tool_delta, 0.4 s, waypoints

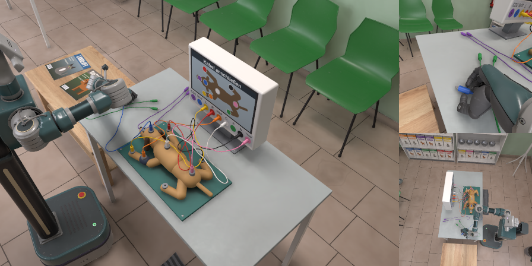R -366 1212 1355, 7 89 46, 99 -1 -14, 11, tips 18 28 106, 17 65 108, 6 44 74, -10 40 66, -22 39 59. Base. Camera 1209, 0 74 67, 100 0 0

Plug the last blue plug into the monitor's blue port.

R498500503500500500492t500505500i501493500m500500500r500500499l500500500 B500500500
